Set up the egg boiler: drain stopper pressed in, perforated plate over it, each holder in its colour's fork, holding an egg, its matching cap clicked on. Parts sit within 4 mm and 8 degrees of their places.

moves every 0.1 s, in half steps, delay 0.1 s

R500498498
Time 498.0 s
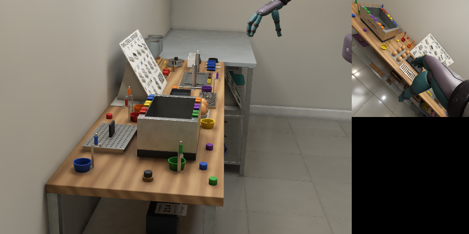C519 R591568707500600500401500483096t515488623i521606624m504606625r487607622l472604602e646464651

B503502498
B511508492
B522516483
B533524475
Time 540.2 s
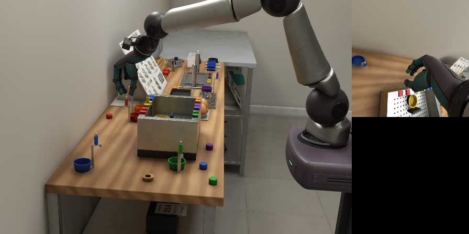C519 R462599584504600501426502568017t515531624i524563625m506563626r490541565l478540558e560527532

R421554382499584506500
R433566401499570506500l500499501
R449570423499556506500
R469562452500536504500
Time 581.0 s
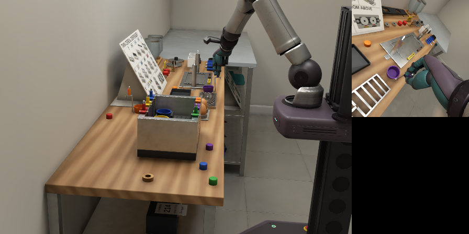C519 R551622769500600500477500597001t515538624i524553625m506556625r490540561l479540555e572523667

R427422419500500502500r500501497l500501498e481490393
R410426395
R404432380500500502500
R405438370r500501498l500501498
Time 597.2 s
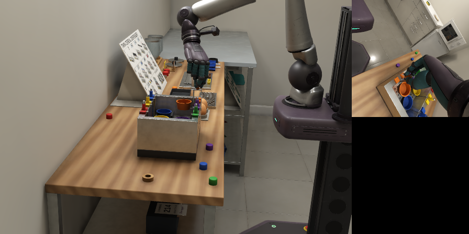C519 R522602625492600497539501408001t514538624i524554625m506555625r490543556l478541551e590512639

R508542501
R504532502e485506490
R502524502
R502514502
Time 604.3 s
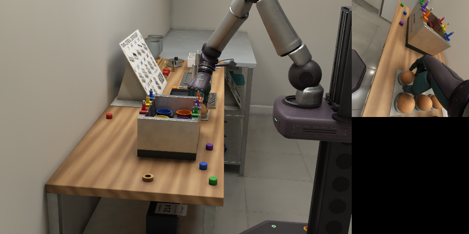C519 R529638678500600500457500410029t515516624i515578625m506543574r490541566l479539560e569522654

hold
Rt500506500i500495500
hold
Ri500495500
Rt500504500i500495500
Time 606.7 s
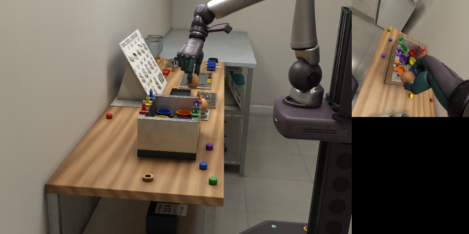C519 R516598632500600501457501410020t515523624i515571625m506544565r490542558l479541552e602509641

R462532363
R472560394
R482578429
R490578463
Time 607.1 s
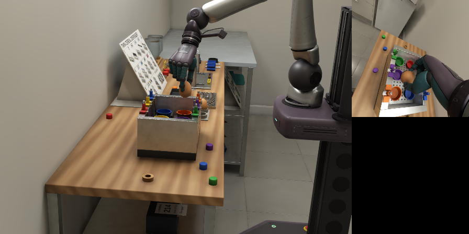C519 R510601612500600501457501410020t515523624i515571625m506544565r490542558l479541552e598510636

R498564486
R500542498
hold
hold
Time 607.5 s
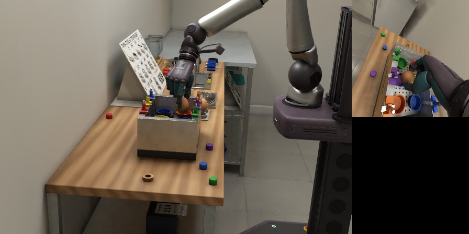C519 R509613607500600500457500410020t515523624i515571625m506544565r490542558l479541552e591512633

hold
hold
R502514502
R504528502
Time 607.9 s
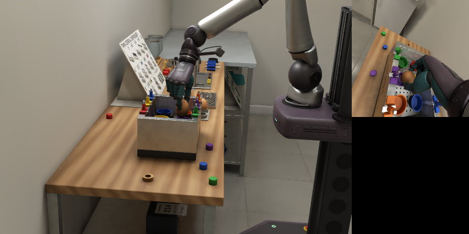C519 R509614607500600500457500410020t515523624i515571625m506544565r490542558l479541552e590513633

R504538502
R504540500
R502534500
R502526502
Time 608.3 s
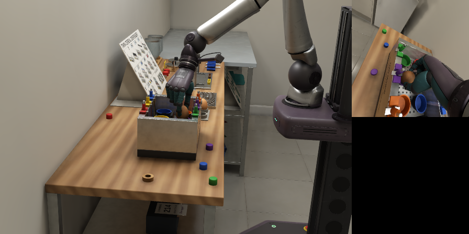C519 R509620607500600500457500410020t515523624i515571625m506544565r490542558l479541552e588514632

hold
R502506502
hold
hold
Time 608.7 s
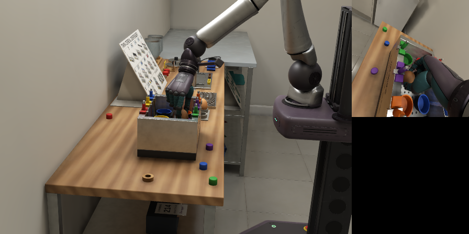C519 R509622607500600500457500410020t515523624i515571625m506544565r490542558l479541552e586514632

hold
R502500502t500505499i500495499
R502502502t500502500i500498500
Rt500499500i500501500
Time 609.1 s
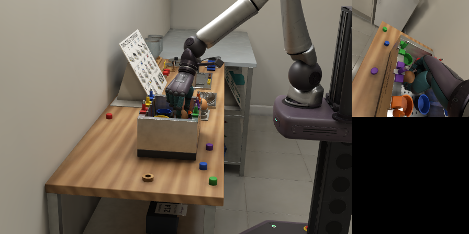C519 R509623607500600500457500410020t515522624i515572625m506544565r490542558l479541552e585515632

R504498500t500497500i500503500
R504478502t500496500i500504500
R503454504
R506422521500504498500m500499503r500500502l500499502
R513406542498510496500t500499500i500501500m500500506r500499505
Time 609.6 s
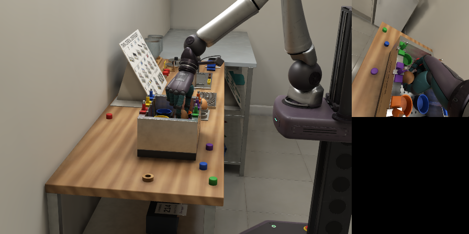C519 R509619608500600500457500410026t515519624i515575625m506544565r490542558l479541552e589513633

R521406581497518494500t500499500m500500506r500499504l500499505
R530422618495526491500m500500506r500500503
R539446648493534489500r500500502l500500503e551486530
R543470662491536489500r500500502
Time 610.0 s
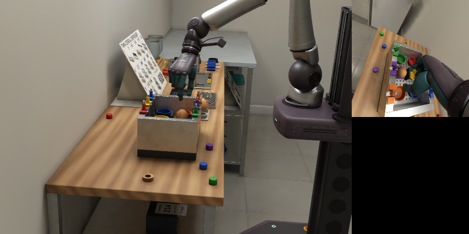C519 R512605621503600498448500415027t515518624i515576625m506544572r490541563l478540557e599509639

R544490668491538489500m500500501r500500502l500500502
R544504670489538489500
R544518670489538489500r500499501l501500501
R544530668489538489500r500499501
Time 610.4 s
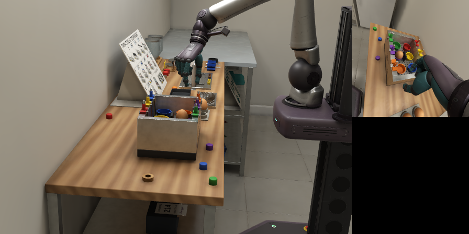C519 R518603644508599493433500426027t515518624i515576625m506543574r490541565l478540559e601509641

R545542666489538491500l501499501
R545550664489538491500e415526534
R544562658491536493500e402534545
R541572646491532493500
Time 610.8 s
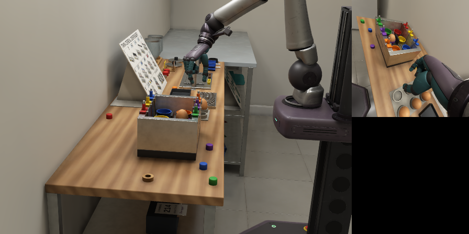C519 R526610674511598483417500444027t515518624i515576625m506543574r490540566l479539560e587513647

R534578619493526495500
R526578590494520497500
R518566554
R511550529498506500500
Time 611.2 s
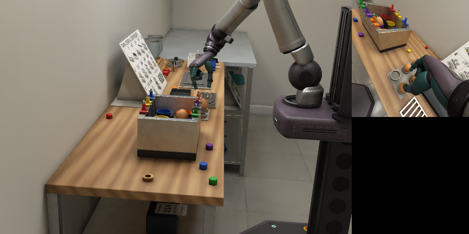C519 R530620691511597477410500456027t515518624i515576625m506543574r490540566l479539560e576518655

R505530511
R502514504500502500500
hold
hold
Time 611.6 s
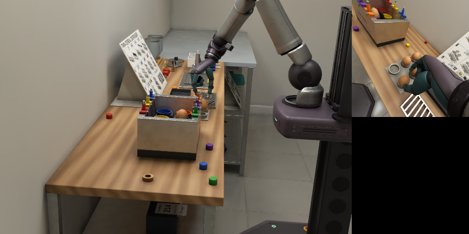C519 R531627695511597476409500458027t515518624i515576625m506543574r490540566l479539560e571522659

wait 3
R502498498
hold
hold
R500518498t500498500i500502500
R500538498
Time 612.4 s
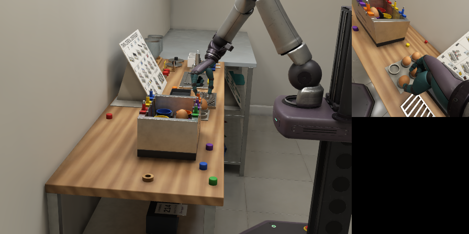C519 R531627695511597476409500459027t515517624i515577625m506543574r490540566l479539560e571522659

R500554498i500501500e466526514
R502556498
R504546498
R502534498
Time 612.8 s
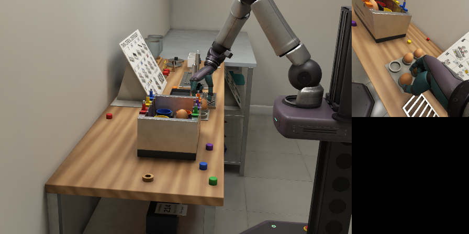C519 R531636695511597476409500459029t515516624i515578625m506543574r490540566l479539560e566526662

R502518500
hold
hold
hold
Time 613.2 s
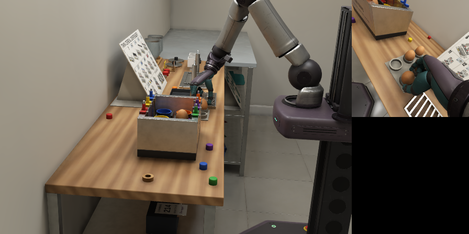C519 R531639695511597476409500459029t515516624i515578625m506543574r490540566l479539560e565527663

Rt500505500i500495500
hold
Rt500505500i500495500
Rt500504500i500495500
Rt500504500i500495500
Rt500499500i500499500
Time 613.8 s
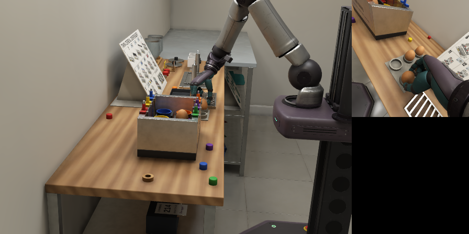C519 R531639695511597476409500459021t515521625i515572626m506543574r490540566l479539560e565527663

Rt500504499i500495499m500500499r500500499l500500499
Rt501507498i501492498m500500497r500500497l500500497
R502498500l501500497
R502486500t501508499m500500497r500500497
R502468498t500508499m500500497r500500497l501501497
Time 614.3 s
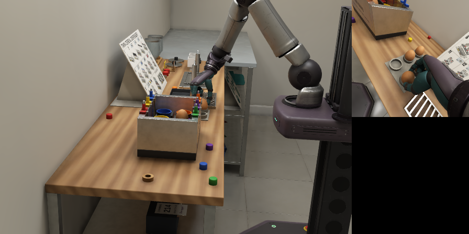C519 R531638695511597476409500459020t515522624i515570625m506543571r490540563l479539557e565527663

R501438494m500500497
R498414486500498500500m500500497r500500497l500500498
R492390465500496500500m500500497r500501497l500500498e569448444
R487376440500494500500e587444432
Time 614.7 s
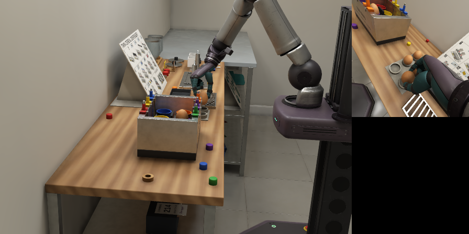C519 R530627693511597477409500458020t515522624i515570625m506544567r490540559l479539554e573521658

R480378411500492500500m500501498l500501499e599444427
R477390390500490500500
R473406374500488500500t501507499m500501499r500501499l500501499
R470420363500486500500
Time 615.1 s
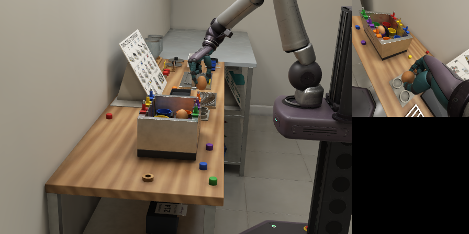C519 R527608677512597477412500453020t515522624i515570625m506545565r490541558l478540553e589512647

R469434357500486500500
R469444353500486500500
R468454349498486500500
R466464347498486500500
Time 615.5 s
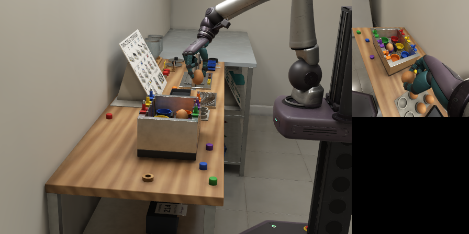C519 R522600657514597479415501447020t515522624i515570625m506545565r490542557l478541552e600509644

R466474345500484500500
R466482343500484502500
R466490343500484502500
R464500343498486502500
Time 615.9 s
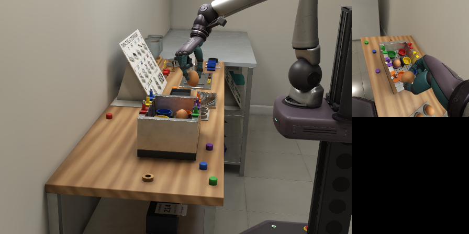C519 R516595628516597480421501439020t515522624i515570625m506545565r490542557l478541552e605508641

R466512345498486500500e462510461
R466526347498486500500
R469544355500486500500
R473560372500488502500
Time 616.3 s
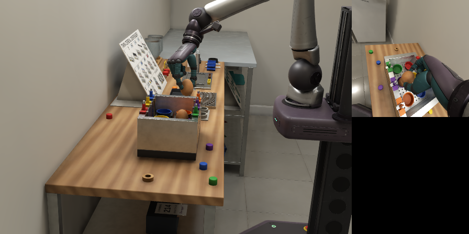C519 R510599603518597481426501433020t515522624i515570625m506545565r490542557l478541552e598510635

R479570403500492502500
R487572436498494502500
R494560467
R499546488
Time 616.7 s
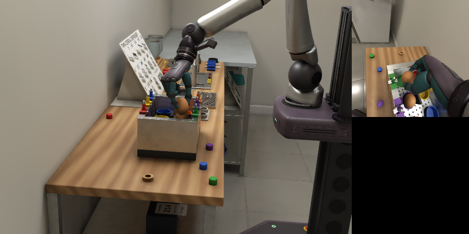C519 R507610590518597482429501430020t515522624i515570625m506545565r490542557l478541552e589514629

hold
R502512502
hold
hold
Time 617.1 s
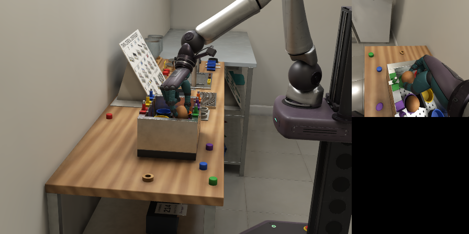C519 R507614589518597482429500430020t515522624i515570625m506545565r490542557l478541552e587515628

hold
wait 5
R502512502500500498500
R500526502
R500536502502500498500
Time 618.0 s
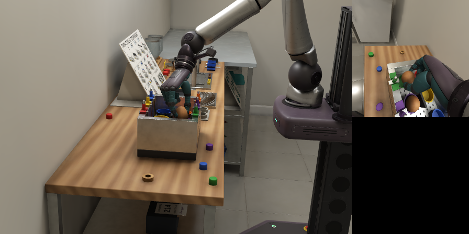C519 R507615589519597482429501430020t515522624i515570625m506545565r490542557l478541552e586515628

R502538502
R502532504
R502526502
R502514502
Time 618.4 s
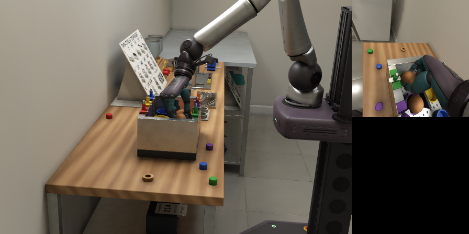C519 R507621589519597483429502430020t515522624i515570625m506545565r490542557l478541552e583517627

hold
hold
hold
R502500502t500504500i500496500
R502502502t499500500i500499500
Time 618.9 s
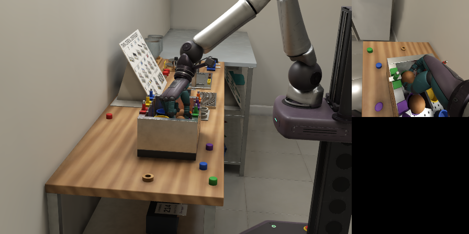C519 R507622589519597483429501430020t515522624i515570625m506545565r490542557l478541552e583517627

Rt500498500i500502500
R502498500t500496500i500504500
R502478500e511496495
R502456502m500500501r500500501l500500501e522490499
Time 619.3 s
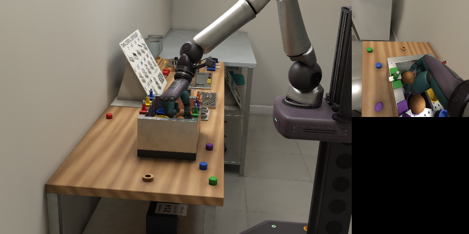C519 R507622589519597483429501430025t515519625i515574625m506545565r490542557l478541552e582517627

R496430514500506502500i500502500m500499505r500500503l500499504e539482507
R490414533504514502500m500499507r500499504l500499503
R478416566509530507500m500499507
R468424599515544510500r500500502l500500502
